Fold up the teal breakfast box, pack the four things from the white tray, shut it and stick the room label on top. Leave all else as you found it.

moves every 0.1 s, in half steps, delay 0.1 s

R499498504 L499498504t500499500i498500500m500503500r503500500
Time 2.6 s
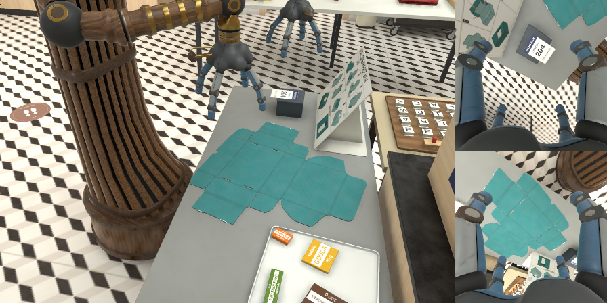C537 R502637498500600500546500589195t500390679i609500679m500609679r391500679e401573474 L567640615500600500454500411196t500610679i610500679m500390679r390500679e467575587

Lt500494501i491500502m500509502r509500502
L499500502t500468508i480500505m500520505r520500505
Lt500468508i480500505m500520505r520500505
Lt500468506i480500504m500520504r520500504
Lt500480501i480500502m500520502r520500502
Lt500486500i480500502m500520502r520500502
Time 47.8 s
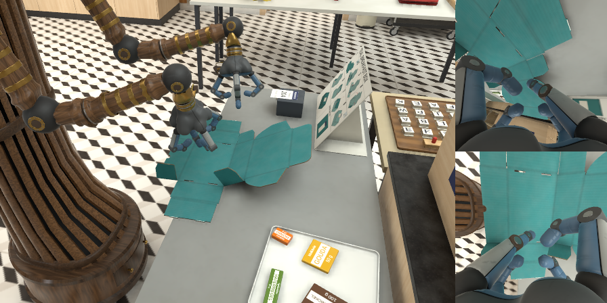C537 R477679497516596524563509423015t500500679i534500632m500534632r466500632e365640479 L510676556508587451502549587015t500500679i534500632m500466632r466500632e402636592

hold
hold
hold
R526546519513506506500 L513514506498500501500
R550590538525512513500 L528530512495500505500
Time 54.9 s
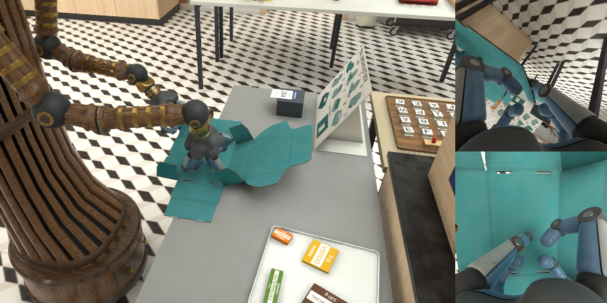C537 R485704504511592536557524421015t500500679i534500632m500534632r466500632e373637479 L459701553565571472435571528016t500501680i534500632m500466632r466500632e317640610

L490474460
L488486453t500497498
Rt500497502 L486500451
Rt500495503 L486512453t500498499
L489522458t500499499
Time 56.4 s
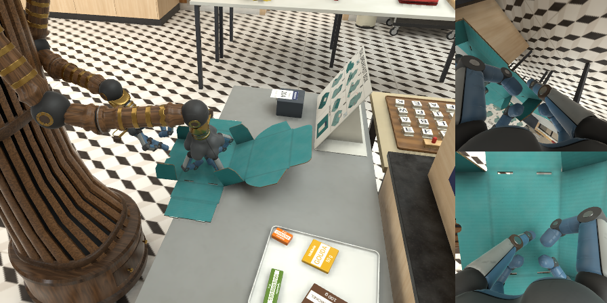C537 R485704504511592537557524421015t500500678i534500632m500534632r466500632e373637479 L441711530564575483424564497016t500501679i534500632m500466632r466500632e314639599

L543496472490476508500
L530472481494488507500
L515458490498502506500
L506456493500512506500
Rt500498501 L510454492501518502500
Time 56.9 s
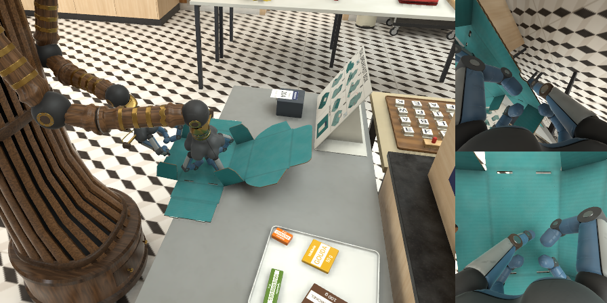C537 R485704504511592537557524421015t500499679i534500632m500534632r466500632e373637479 L449707524561578487421559483017t500502680i534500632m500466632r466500632e323642596

L515454492501518498500
Rt500498501 L519458491505522491500t500495498
Rt500499501 L524462488512528485500t500494497
L528466487518530478500t500491496
Rt500498502 L533474486519528474500t500492496
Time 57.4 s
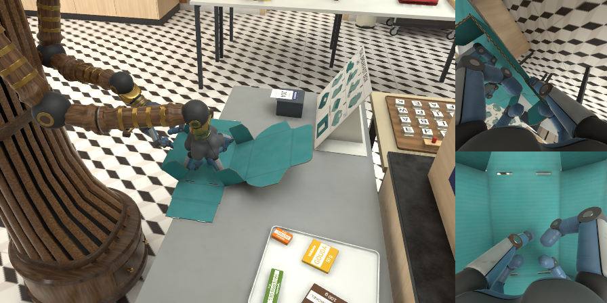C537 R485705504511592536557524421012t500502677i534500632m500534632r466500632e373637479 L454696522563575479424565504021t500506682i534500632m500466632r466500632e326643598

Rt500495503 L537480487516522478500t500492496
R494518500499500502500t500494504 L539486488510514486500
Rt500493504 L536492491503506490500
Rt500492505 L531496494t500493496
Rt500489505 L504498499498500499500t500493496
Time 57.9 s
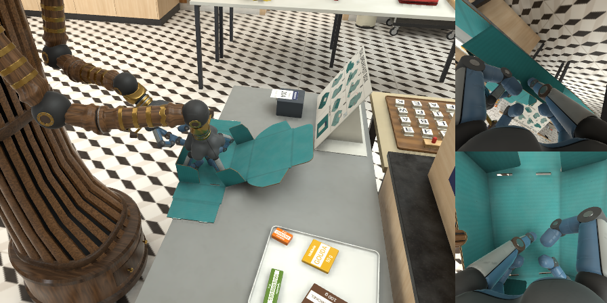C537 R486704504511592536557524421011t500503677i534500632m500534632r466500632e374637479 L463693519570568477435573521017t500502680i534500632m500466632r466500632e332645598

L469500506497496503500t500493495
Rt500492504 L451506512491488512500t500493495
Rt500490506 L455512513484482521500
Rt500489506 L445522528489496518500t500496497
L420532551500522506500t500496497
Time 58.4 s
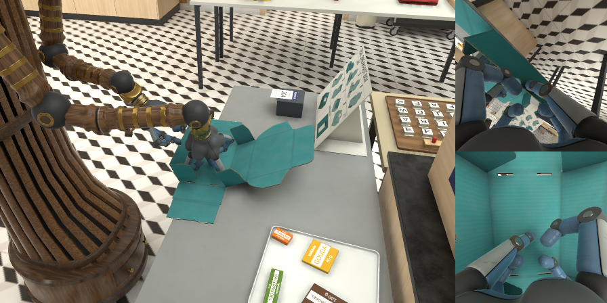C537 R486705503512592536557524421010t500504677i534500632m500534632r466500632e373637479 L454695521564573477427567510011t500496675i534500632m500466632r466500632e323642600

Rt500483508 L429526549504528499500t500502502
Rt500485507 L467510524501514498500t500505504
Rt500484507 L495502505500504500500t500506505
Rt500487505 Lt500504502
Rt500488505 Lt500503501i498500501r502500501
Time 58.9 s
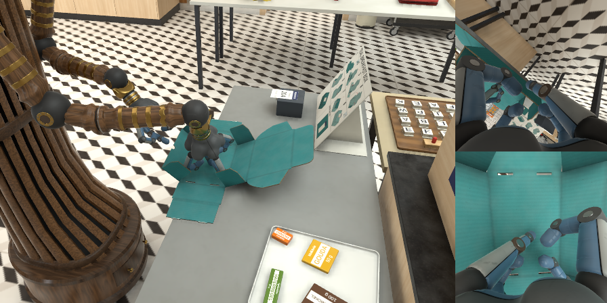C537 R486704503512592536557524421014t500500679i534500632m500534632r466500632e374637478 L443699529560574469428566521014t500499679i534500632m500466632r466500632e314639606

Lt500503499i493500503r507500503
Rt500491505 Lt500499497
Lt500495495i508500508r492500508
Lt500492492i510500508r490500508
Lt500492492i511500508r489500508
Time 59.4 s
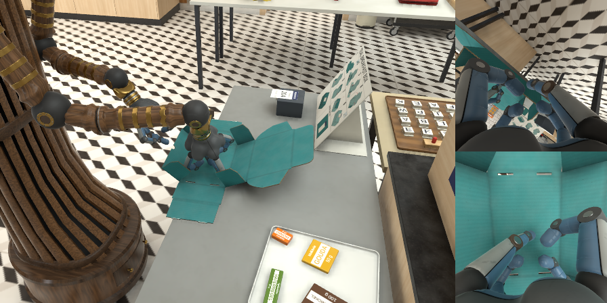C537 R486704503512592536557524421014t500500678i534500632m500534632r466500632e374637479 L443699529560574469428566521013t500498675i532500638m500466632r467500638e314639606

Rt500489505 Lt500493492i508500507r492500507
Lt500492491i506500506r494500506
Lt500493491i505500506r495500506
Lt500493490i504500505r496500505
Lt500495492i504500505r496500505
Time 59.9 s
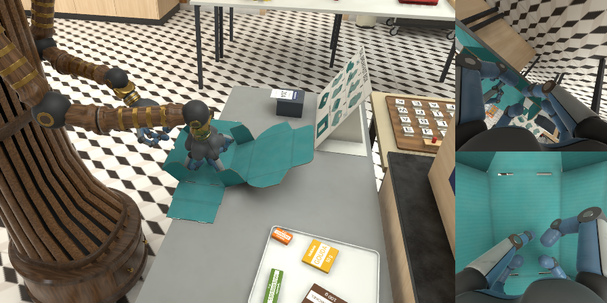C537 R486704503512592536557524421015t500500678i534500632m500534632r466500632e374637479 L443699529560574470428566521000t500485660i544500648m500466632r456500649e314639606

Rt500490505 Li504500505r496500505
Li504500505r496500505
Li504500505r496500505
Li504500505r496500505
Li504500505r496500505
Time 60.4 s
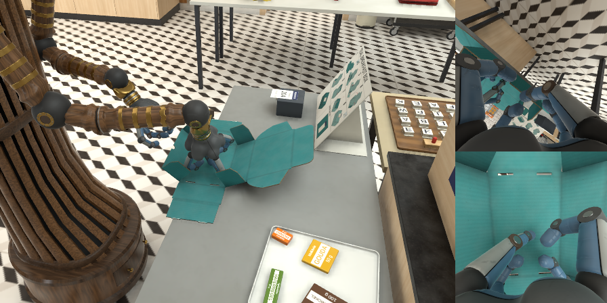C537 R486704503512592536557524421015t500500678i534500632m500534632r466500632e374637479 L443699529560574470428566521000t500481654i550500656m500466632r450500657e314639606

L499500502i504500504r496500504
Li504500504r495500504
Li505500504r495500504
Rt500491505 Li505500504r495500504
Li505500504r495500504
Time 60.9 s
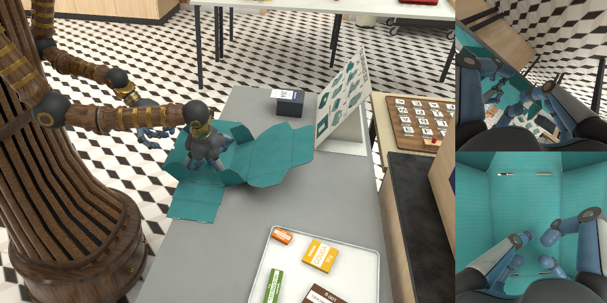C537 R486704503512592536557524421015t500500678i534500632m500534632r466500632e374637479 L443699529560574469428566521000t500481654i556500663m500466632r443500663e314639606

Rt500490505 L501498502502502501500i505500504r495500504
R491520504498500499500 L504494509505508504500i505500504r495500504
Rt500489505 L508490517507516506500i505500504r495500504
R491520504499500498500 L510486523510520509500i505500503r495500503
L512484526512524509500i505500503r495500503
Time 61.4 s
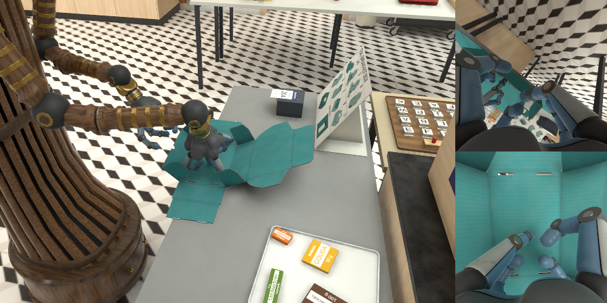C537 R486704503513592536557523421014t500500678i534500632m500534632r466500632e372637479 L444698532555577468428563530000t500481654i564500669m500466632r435500670e317640608

R491520504499500498500 L511482528513526512500i506500503r494501503
L512480530515528512500i505500503r494501503
R493520504498500499500 L514478531517530515500i506500503r494500503
R493520504498498499500t500490505 L518478532517532515500i506500503r494500502
R493520502499498498500 L522480535515532512500i506500502r494500502
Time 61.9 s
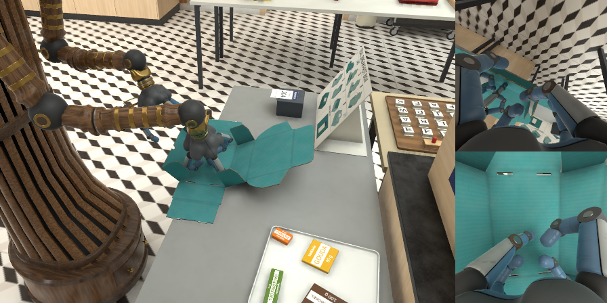C537 R485704503516592535557521421014t500500678i534500632m500534632r466500632e370638479 L447693539537587467434549557000t500481654i573499674m500466632r426500674e329644607

R493520502 L527482536515532512500i506501502r494500502
L535484539515532512500t500499497i506501502r494500502
Rt500491505 L545484541512532509500t500499496i506500502r494500502
L549488540511528507500i506500502r494500502
L552492537507526506500t500499497i506500501r494500501
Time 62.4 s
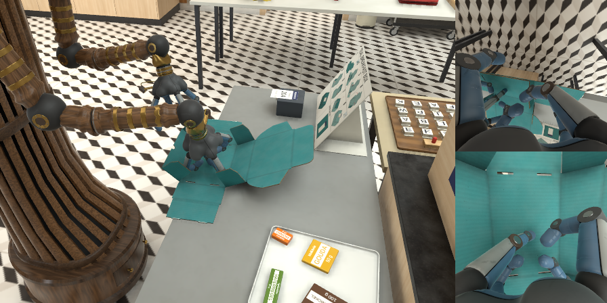C537 R485704503517592535558520421014t500500678i534500632m500534632r466500632e369639479 L456689550519593470452536580000t500480651i582500677m500466632r417500677e348647601

Rt500490505 L555496534503524503500i507500501r494500501
L558498532500522500500t500500499i507500501r493500501
L559500528494524498500i506500501r494500501
L558504524490526499500t500500501i506500501r494500501
L557506520484526498500i506500500r494500500
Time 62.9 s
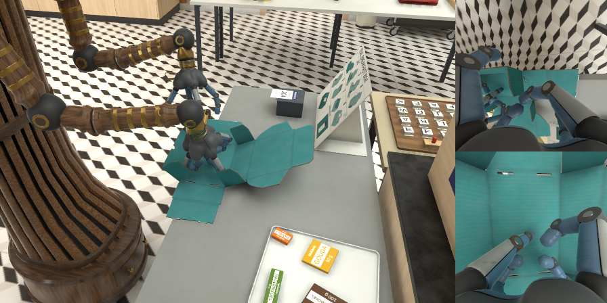C537 R485704503517592535558520421014t500501678i534500632m500534632r466500632e369639479 L471688559510593465472536589000t500480649i593500679m500466632r407500679e366646595

L556508515480526497500t500500502i507500500r494500500
L552512508478526496500i507500500
L548516499476526498500i507500500
L548522490474526497500i507500499
Rt500489505 L551524487473524499500i507500499
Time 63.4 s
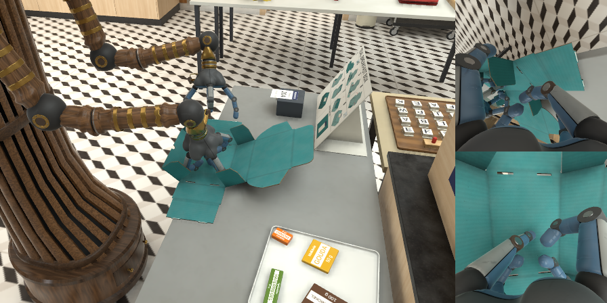C537 R485704503517592535558519421014t500501678i534500632m500534632r466500632e369639479 L486692560500583445496555583000t500480651i603500679m500466632r401500679e385642593

L549526480475522501500i507500499
L547528473479520502500i506500499
L540528465483518502500i506500499
L534526458487516503500
Rt500490505 L528524458491514502500
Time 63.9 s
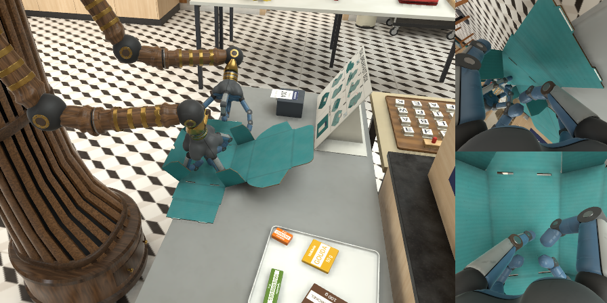C537 R485704503517592535558519421014t500500678i534500632m500534632r466500632e369639479 L498699551484569429511573568000t500480651i613500677m500466632r401500679e410632591

Rt500491505 L520520458494510500500
Rt500492505 L509514461496508499500
L504510464498506499500
L500506469500504500500
Rt500490505 L494502476499504498500
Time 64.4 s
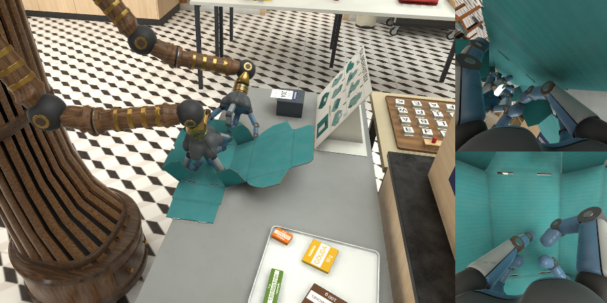C537 R485704503517592535558519421013t500501678i534500632m500534632r466500632e369639479 L502704540476564427516577562000t500480651i615500677m500466632r401500679e420624589

R493520502 L484492489494504492500
Rt500492504 L475484501491504489500
Rt500493503 L475484501487506486500r499498500
Rt500494503 L480486499484510483500t500500499
Rt500493503 L478488498485512477500t500500496r504494501
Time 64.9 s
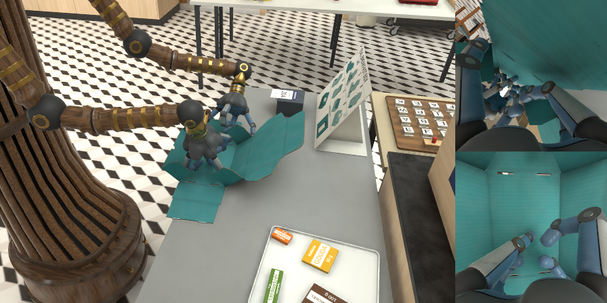C537 R485704504517592535558520421013t500502678i534500632m500534632r466500632e369639479 L498702539478560423526579555000t500481652i615500677m500465632r397504678e412630589

Rt500489505 L473492499488510474500r508490502
Rt500489505 L469498498490506475500t500499498r508488501
Rt500487507 L474500497494504478500t500499500r508486501
Rt500487507 L483498495497504487500t500499501r505487500
Rt500486507 Lt500500502r502490499
